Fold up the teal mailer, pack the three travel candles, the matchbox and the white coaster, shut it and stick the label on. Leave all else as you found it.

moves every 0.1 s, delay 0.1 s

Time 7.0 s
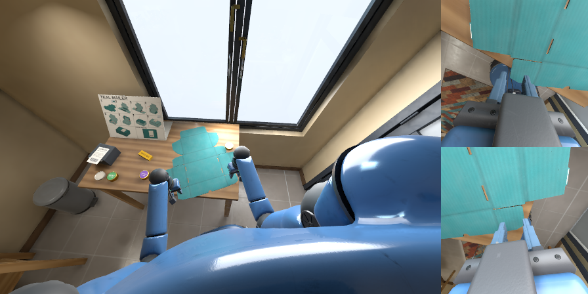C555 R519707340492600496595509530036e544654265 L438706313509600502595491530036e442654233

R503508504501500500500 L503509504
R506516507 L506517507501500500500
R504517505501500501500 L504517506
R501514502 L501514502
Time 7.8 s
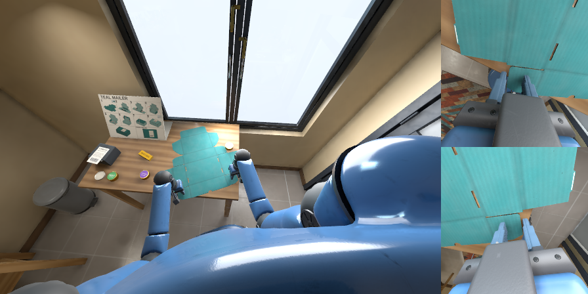C555 R520715342491600498595509530036e544654265 L439715316509600503595491530036e442654235

R495497498 L506497502
R497495498 L502494501
R495495496 L500495499
R492497493 L498497495
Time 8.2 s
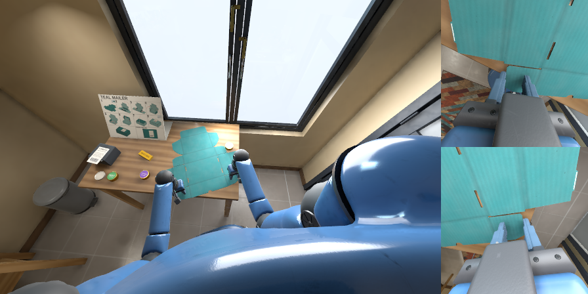C555 R519714341492600498595508530037e544654265 L440714316508600502595492530037e442654235

R489498490 L494498491
R486499487 L492498489
R485498486 L491498487
R485498486 L491498487
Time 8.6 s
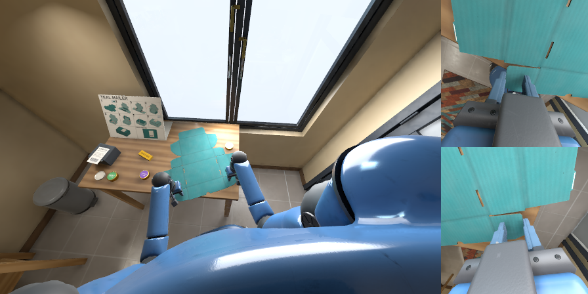C555 R516713338493600498595507530037e544654263 L437713312508600502595492530037e442654232

R488499488 L493499490
R491498492 L496499493
R493497495 L499497497
R495496497 L502496500
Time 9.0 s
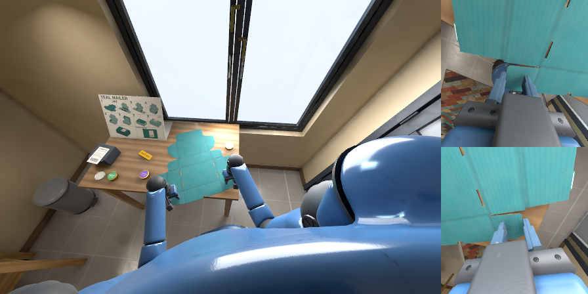C555 R512712333493600498595507530037e545654260 L433712308508600503595492530037e443654228

R496492498 L504493501
R494489498 L506488501
R492486497 L508486502
R490485497 L510485503
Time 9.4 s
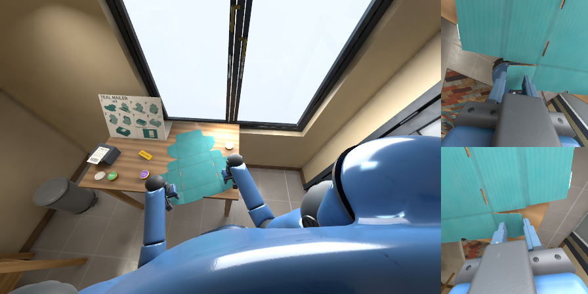C555 R511709333493600498595507530037e545654260 L434709308508600502595492530037e443654228

R487486496 L512485504
R485486495 L514486505
R482488494 L518488506
R478490493 L521490507
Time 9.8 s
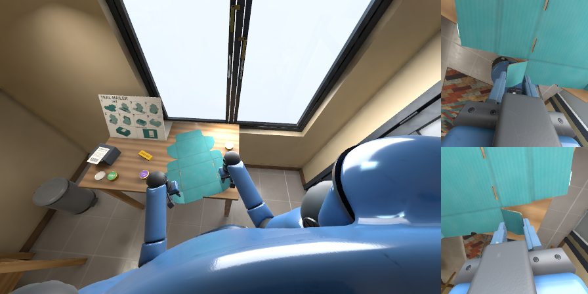C555 R506702331493600498595507530037e545654261 L438702309508600502595492530037e442654230

R474495492498500504500 L525495508501500496500
R473501491497500507494 L527501509502500493495
R474508492496499510500 L526508508503500490500
R477515493495499512489 L523514508503501488489
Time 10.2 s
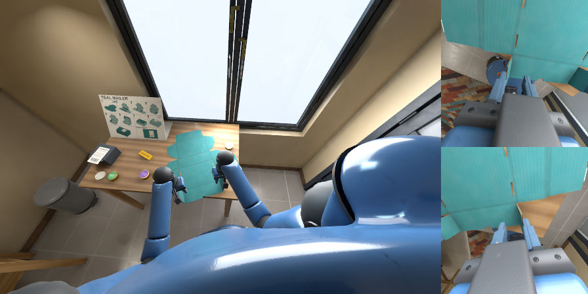C555 R496697329489599498595511530036e543654264 L447697314511599504594488531036e442654233

R480521494495500512500 L519521506503501488500
R484527495496500511487 L515524505503500489497
R487526496497500511500 L513524505503500489500
R488517497497500510500 L511516505504500490500
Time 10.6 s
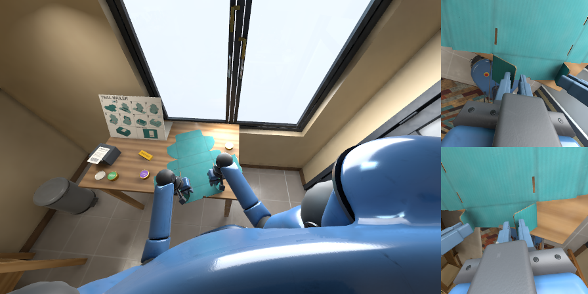C555 R487703325473596491591528529019e544654262 L457703315527596508591471529020e443654231

R492514496498500508500 L508514502504500492500
R496510498499500506505 L504510500502500495505
R506493503501500498500 L494494498499500502500
R516477510503500490517 L482477498497500510516
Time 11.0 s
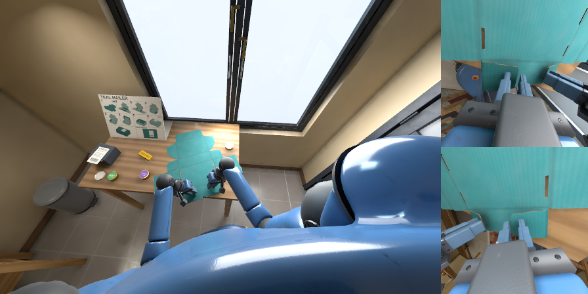C555 R484709324461591488587540528019e544654261 L460709317539591512587459528020e443654230

R521477520504500486500 L471477504496500514500
R521486530505500486500 L466486512495500515500
R517493538504500487500 L464494521495500513500
R512499543503500489500 L465499528496500510500
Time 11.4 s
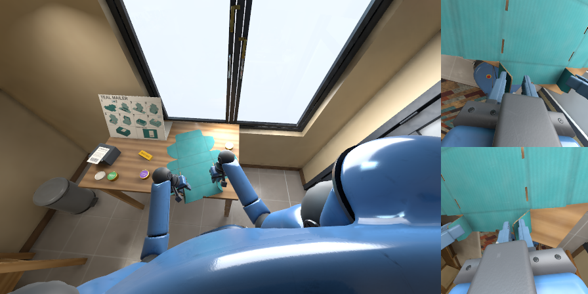C555 R492701333478597494593523530020e542654266 L449701319521597507593477529036e442654235

R506502545502500492500 L468502533498500507500
R503503545502500496500 L471503535499500505500
R502503546501500498500 L472504536
R502504546 L473504536
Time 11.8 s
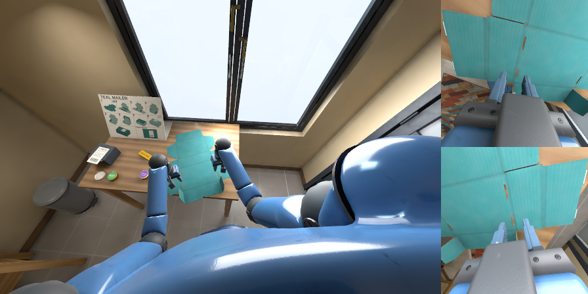C555 R495702352490599497595511531036e535651281 L435702332510599503595489530036e440650251

R501504545 L473504536
R501504545501500499500 L472504537500500501500
R501504546 L472504537
R501503542 L475503533
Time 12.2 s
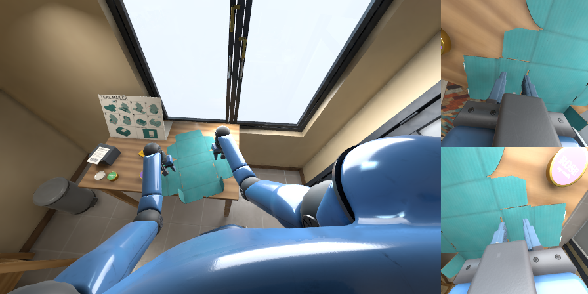C555 R496704373491600497595509530036e530643300 L422704349509600502595490530036e434643269

R501501525 L485501520
R501500507
hold
R500499498
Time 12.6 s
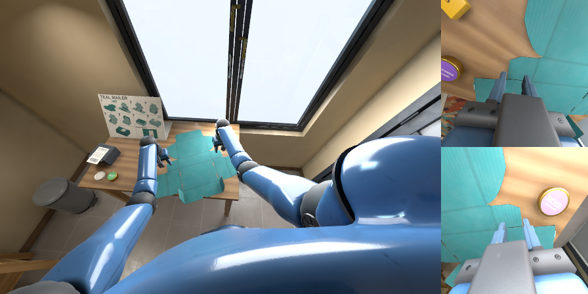C555 R497705384492600497595509531036e528635311 L415705358509600502595491530036e429635279

hold
hold
hold
R500500501 L500500501
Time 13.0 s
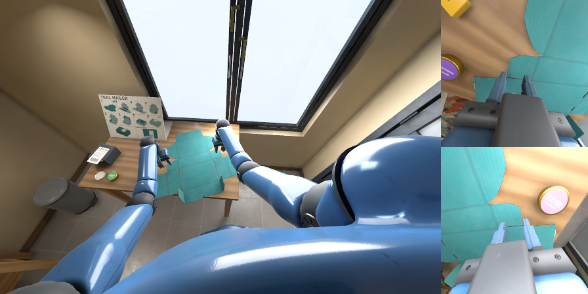C555 R496705384492600497595509531036e527635311 L415705358509600503595491530036e429636280

R499500501 L500500502
R499499501
hold
hold
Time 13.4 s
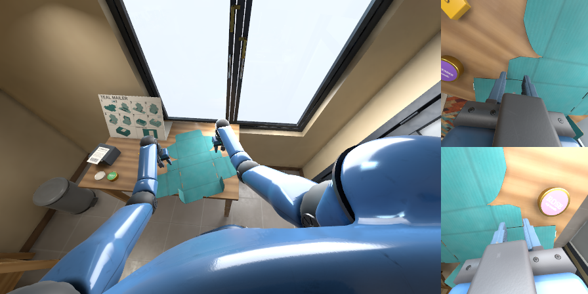C555 R496705385492600497595509531036e527635312 L415705359509600503595491530036e429635280

R501512500 L500511500
R502522499 L501522500500500501500
R501521499500501500500 L501521500
R500515500 L500515500
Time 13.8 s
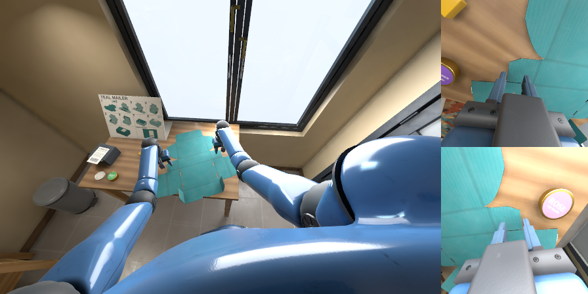C555 R497710385492600497595509531036e527634313 L415710359508600503595491530036e429634281

R500509500 L499509500
R499505500 L500505500
R496502498 L504502501
R494500497 L507500502
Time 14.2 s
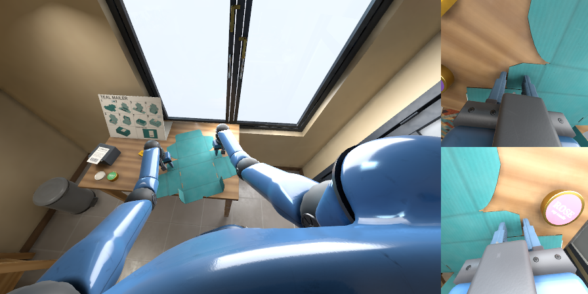C555 R496715385492600497595509530036e527633314 L415715359508600503595491530036e429633283

R495497498 L505496502
R497494499 L503494501
R497492499 L504492501
R496490498 L505490501
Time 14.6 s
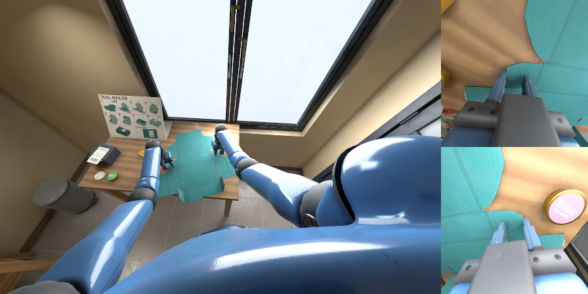C555 R495714384492600498595508530038e526633313 L416714359507600502595492530037e430633283

R495488498 L505488501
R494487497 L506487501
R492487497 L509486502
R490486497 L511486503
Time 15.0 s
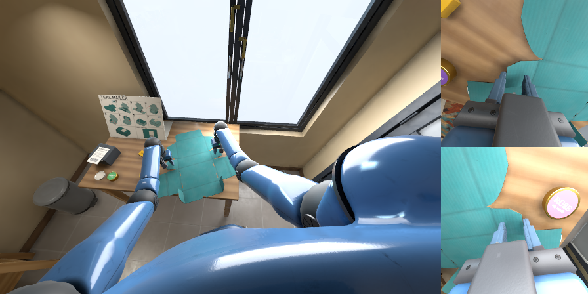C555 R494709384493600498595508530037e526634312 L417709360507600503595493530037e430634282

R487485496 L513486504
R485486495 L515487504
R482489494 L518488505
R479491493 L522491506500500498500
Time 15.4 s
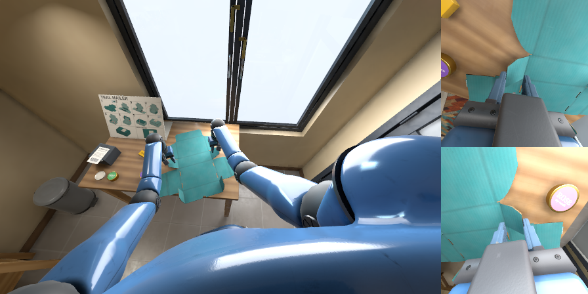C555 R490702383493600498595508530037e524635311 L422702361507600503595493530037e432635282

R474495491499499504500 L525495508501500496500
R472501491498499507494 L527501508502500493494
R474508491496500509500 L526508508503500490500
R477515493495500511488 L524514507503500488489
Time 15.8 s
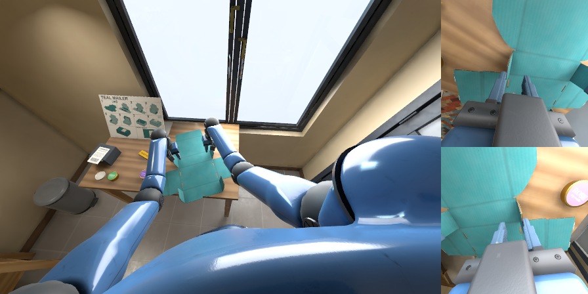C555 R479697381488599497595512530037e521634311 L431697365511599505595488530036e435634284

R481521494495500512500 L520520506502501488500
R485524495496500511497 L517525505502501488491
R488524497497500510500 L513526504503500489500
R489516498498500510500 L511517505504499491500
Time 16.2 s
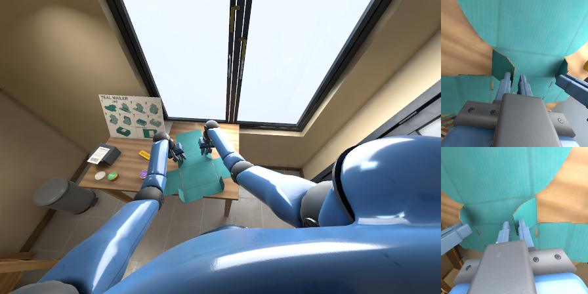C555 R471703377473596491591529528020e521634311 L441703367528596508591471529020e435633284

R492514496498500509500 L508514501503500492500
R496509496499500506505 L504509499502500495506
R508492500501500497500 L493492495500500503500
R522476501503500488516 L482476488497500511516
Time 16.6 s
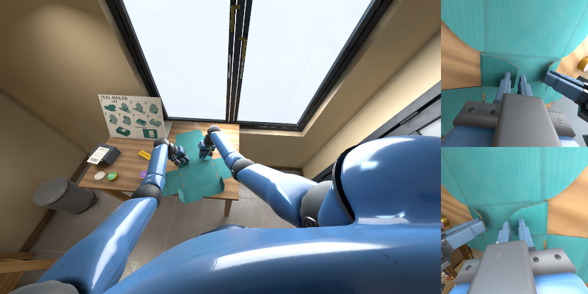C555 R467709376461591488587541527020e522633313 L444709368539591512587460528020e433632286

R533477493505500484500 L477477475495500516500
R540487483505500484500 L477486463494500516500
R541495475504500486500 L481495456495500513500
R540500472503500490500 L484500454497500510500
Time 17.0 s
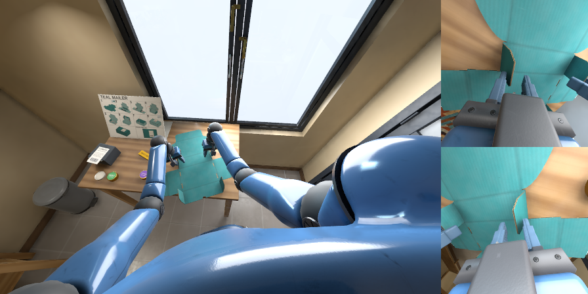C555 R481701372480598494593520529036e526640303 L435701358520598506593479529036e436640275

R544503481502500494500 L475504459498500506500
R549505493 L464505466498500503500
R551506500500500498500 L458506471
R551506502 L457507472499500501500
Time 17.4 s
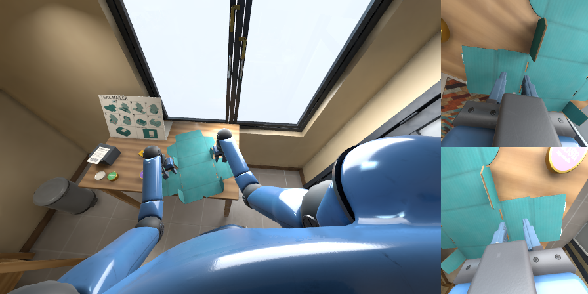C555 R500702365490599498595510530036e534647291 L424702341510599504595490530036e435647261

R551506502 L457506472
R547505502500500499500 L460505474
R529502501 L476502484500500501500
L493501495
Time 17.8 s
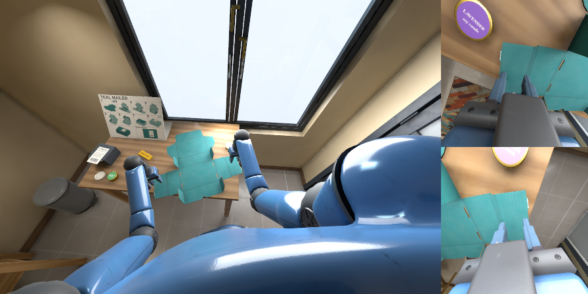C555 R522705365491600498595509530036e541649288 L405705328509600503595490530036e431649253

hold
hold
R500500500
hold
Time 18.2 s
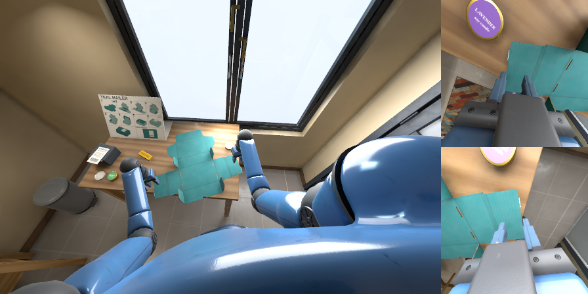C555 R525705365492600498595509530036e542649288 L403705327509600503595491530036e431649252

R501499499 L500499499
L500498498
L500499499
hold
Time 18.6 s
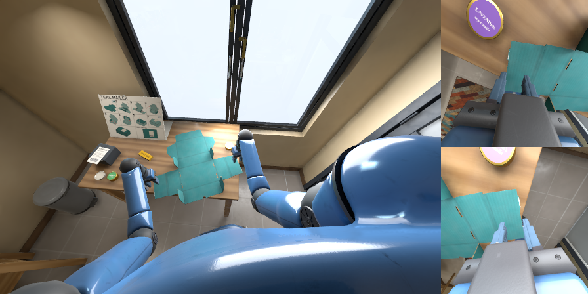C555 R525705365492600498595509530036e542649288 L403705327508600503595491530036e431650252

hold
hold
R500511498 L500511499
R500522497 L500522498
R500521498 L500522499
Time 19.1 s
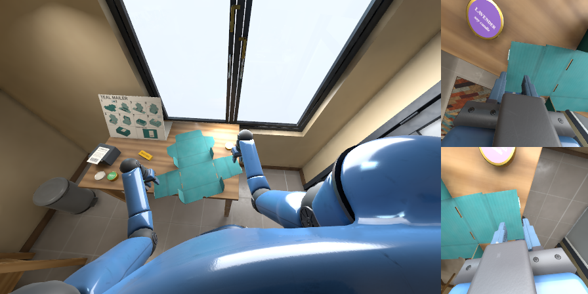C555 R525707365492600498595509530036e542649287 L403707327508600503595491530036e431650252

R500515500 L500515500
R500509500 L500509500
R500505500 L501505500
R497502499 L504502501
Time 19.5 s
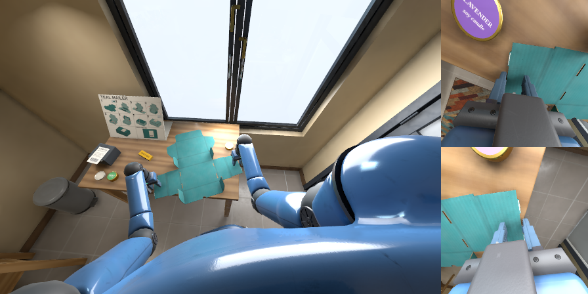C555 R525714365492600498595509530036e542649287 L403714326509600503595491530036e431650252

R493499498 L506499502
R495497498 L504497501
R497494498 L504494501
R496492498 L504492501
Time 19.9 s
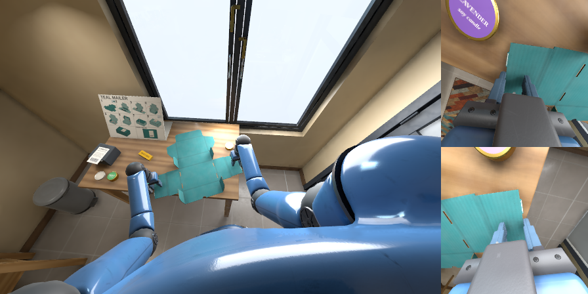C555 R524714365492600498595508530037e541650287 L404714327508600503595492530037e432650252

R496491498 L505491501
R495489498 L506489501
R494488498 L507487501
R492486497 L509486502
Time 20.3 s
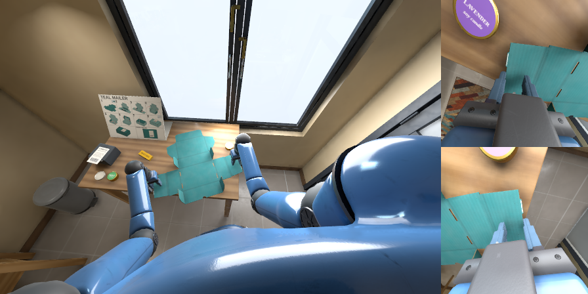C555 R523710364493600498595507530038e541650287 L405710327507600503595492530037e432650252

R491485497 L509485503
R490484497 L509485503
R488485496 L512485504
R484487495 L516486505
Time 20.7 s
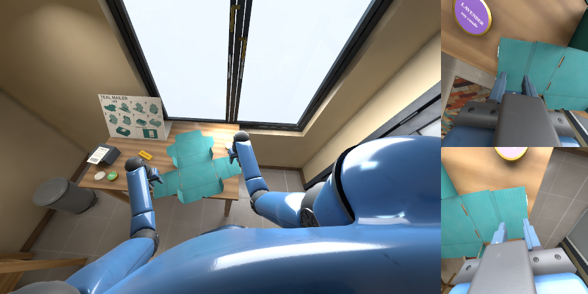C555 R519704363492600498595508530036e540650286 L408704328508600503595491530036e433650252

R481489494 L519488506
R478492493499500503500 L523493507501500497500
R475497492498500506495 L525498508502500494495
R476502492497500508500 L523502508502500492500
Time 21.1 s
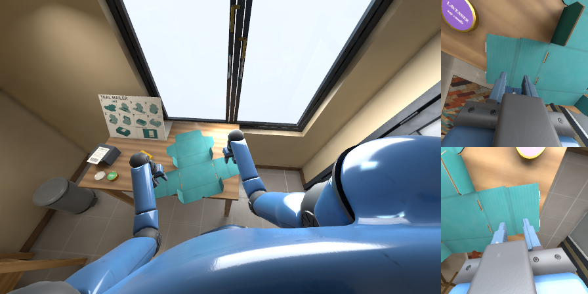C555 R511699360490599497595510530036e538650285 L417699331510599504595489530036e435650253

R479506493497500510489 L521505507503500490489
R481509494497500511500 L519509506504500489500
R484512495496500511494 L516512504504500489495
R487515496496500510500 L514515504503500490500
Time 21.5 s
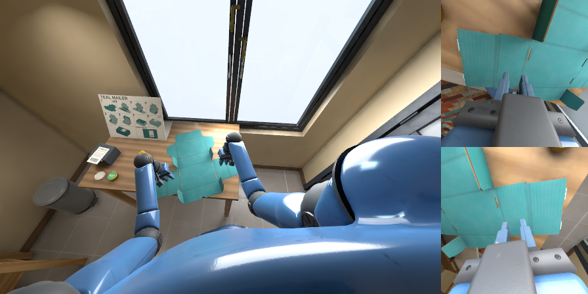C555 R501701357476597493592525529025e538650285 L427701334524597508592475529025e435650253

R489517497497500509500 L511517503503500491500
R492516497498500508500 L507516503503500492500
R496512498500500506500 L504512501502500495500
R502500500504502499500 L499500499503499503500
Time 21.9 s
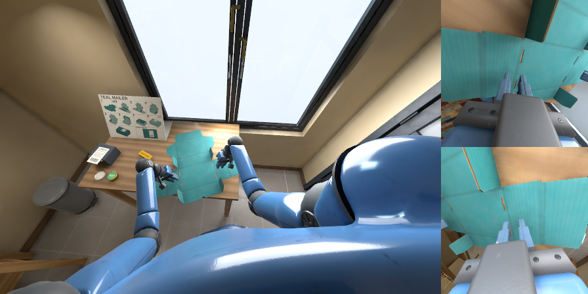C555 R496708356463592488588539528020e539650285 L432708335537592512588461528020e434650252

R508487502509503493500 L493487497504498511500
R513483503513503489500 L487483495504497516500
R517484504513502488500 L483484494504497517500
R519488506513502489500 L481489494504498517500
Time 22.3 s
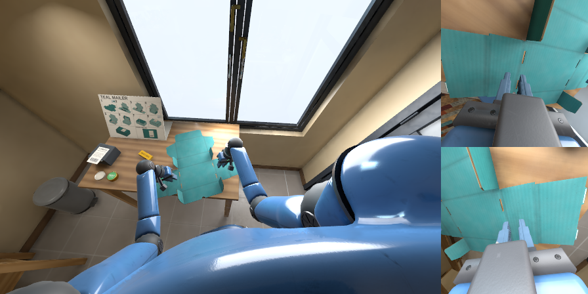C555 R499705357470595501591528529020e540651279 L429705334525595518591471528020e437651247

R520493507513502489500 L479493494504498516500
R521496509511501489500 L479496495503499515500
R519498509510500490500 L480498496502500514500
R511500505506500494500 L488500497501500509500
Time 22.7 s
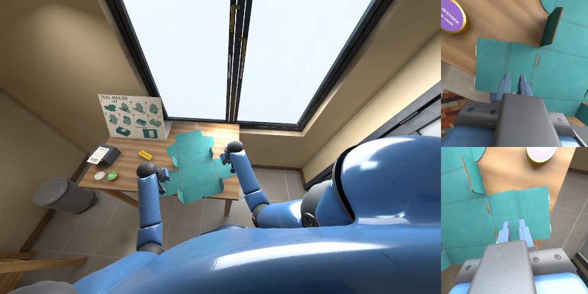C555 R508701360487597520595507530020e541653273 L420701332500597524595493530020e439653241

R504500501 L496500499
hold
R500500500500500500480 L500500500500500500480
L500500500
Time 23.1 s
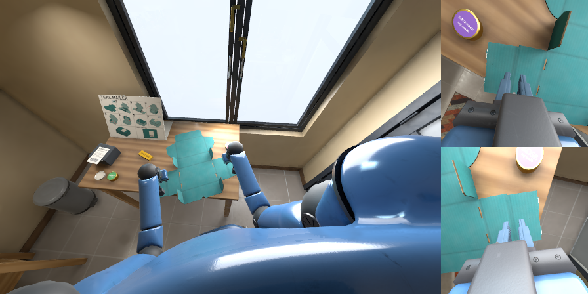C555 R511701361492597525595500530020e541653271 L417701331492597525595500530020e440653240

hold
hold
hold
hold
